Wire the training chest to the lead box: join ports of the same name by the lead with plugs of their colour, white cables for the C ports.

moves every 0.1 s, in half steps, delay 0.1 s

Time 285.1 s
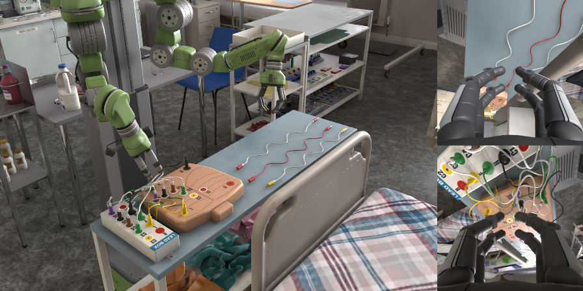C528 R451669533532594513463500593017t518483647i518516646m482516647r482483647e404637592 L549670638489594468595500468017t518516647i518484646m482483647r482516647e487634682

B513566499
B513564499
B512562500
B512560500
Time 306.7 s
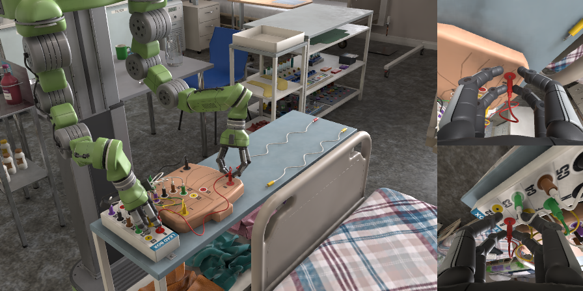C528 R446693496534594506474503596023t518481646i518520647m482509644r482487645e381655553 L505693559489594468595500469023t518519647i518481647m482489645r482511644e453648629

R498508501496500508500 L498508501508500497500
R498508501497500510500 L497510502510500497500
R498508501498500507500 L497510502509500498500
L498510501
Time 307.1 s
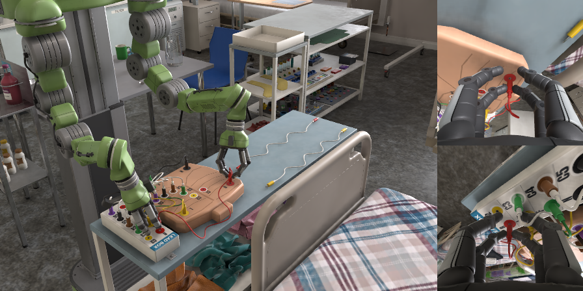C528 R446695496529596504474504597023t518481646i518520647m482509644r482487645e383655552 L504694560491596473595500469023t518519647i518481647m482489644r482511644e453648627

R497506502500500503500
hold
hold
R498500501t500503500i500497500m500505503r500497502 L498502501t500497500i500503500m500496502r500505503
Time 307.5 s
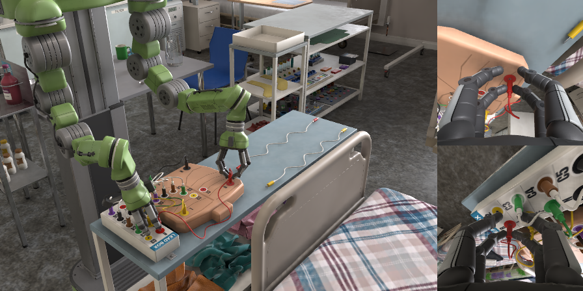C528 R446695496528596503474504597023t518481646i518520647m482509644r482487645e383654552 L504694559491596473595500469023t518519647i518481647m482489644r482511644e453648627

R500498503t500503499i500495498m500501501r500501500 L498498501t500496498i500506498m500501500r500500501
R500498503t500508498i500488496m500492498r500510497 L498498501t500491496i500513495m500509497r500492497
R498498501t500501500i500499500m500506501r500497500 Lt500499500i500500501m500496501r500504501
R497498500t500499501m500508502r500496501 L498496501t500502502i500496502m500494502r500506502
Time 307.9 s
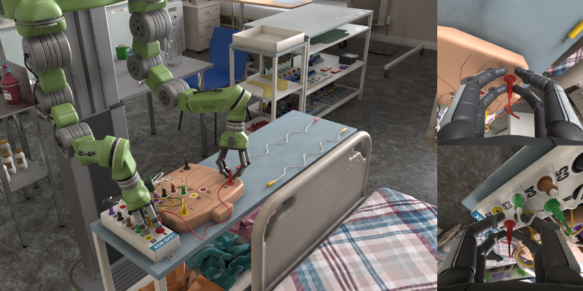C528 R446694496528596504474504597010t518486645i518512645m482511646r482486646e383654552 L505694559491596474595500469008t518513644i518489644m482488645r482513645e453648627

R497496500i500505502m500509501r500495501 L498494501502500499500m500493502r500506502
R500492500500498507500i500503502r500498501 L498492501506500498500m500497501r500502501
R503486500500498513500i500502501m500504500 L499486498512500496500m500501500
R503484500500498513500r500501500 L498484497512500496500m500501500
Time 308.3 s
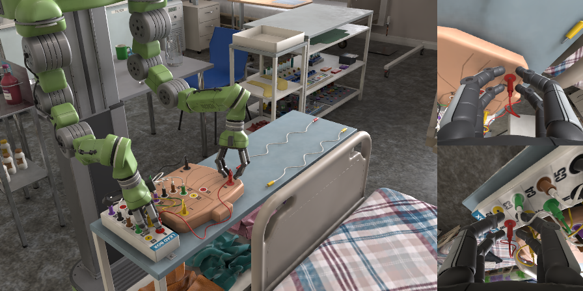C528 R446693496524597504473502596018t518484646i518518647m482519647r482482647e384653551 L504693560492597477595500469017t518516647i518484647m482482647r482518647e454647626

R501486502501498512500i500499499 L497486500509500496500
R501490502500500507500m500498500 L498492501508500497500
Rm500497500 L498496501
Rm500497500
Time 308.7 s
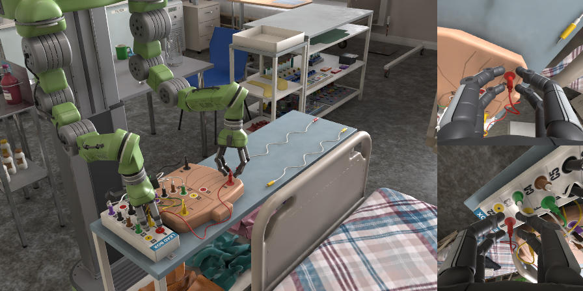C528 R446691495517598504473500596017t518484647i518517646m482519647r482483647e387650549 L504691559495598483595500469017t518517647i518483647m482483647r482517647e455645624

Rm500498500
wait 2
Lt500503500i500497500m500518493r500482493
L498498501m500518492
Lm500518492r500482492
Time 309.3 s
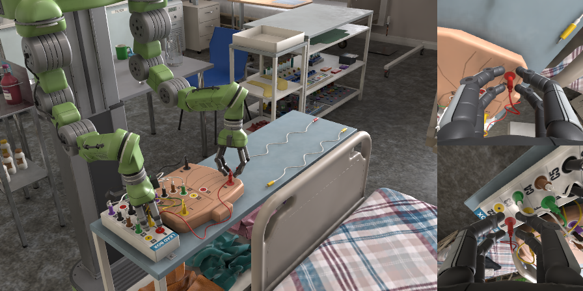C528 R446691495517598504473500596017t518484647i518517646m482517647r482483647e387650549 L504691559495598483595500469020t518518647i518482647m482490644r482510645e455645624

Lm500517491r500483491
hold
hold
R498498501501500502500
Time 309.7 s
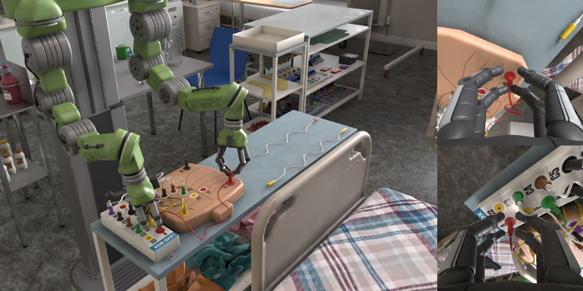C528 R446691495517598504473500596017t518484647i518517646m482517647r482483647e387650549 L504691559495598483595500469023t518519647i518481647m482492644r482509644e455645624

hold
hold
hold
Rt500497500i500503500m500482493r500518493
Rm500482492r500518492
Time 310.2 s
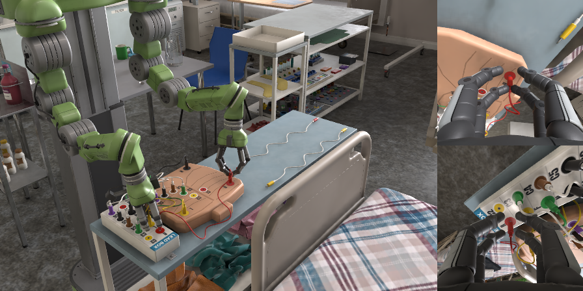C528 R446691495517599505473500596017t518484647i518517646m482516646r482484647e387650549 L504691559495598483595500469023t518519647i518481647m482492644r482509644e455645624

Rm500482491r500518491
Rm500483491r500517491
Rm500483491r500517491
hold
